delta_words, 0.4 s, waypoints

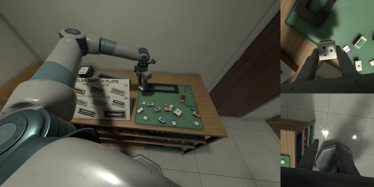R 601 427 9, 0 100 1, -11 1 -99, 44. L 15 548 527, 0 100 -1, 63 -1 -77, 45. Base. Head 27 50. Camera 667, 0 77 64, 100 0 0

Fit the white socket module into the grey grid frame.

R right 0 L left 112 away 83 tipaway 1 ccw 38 close 10 B500500500
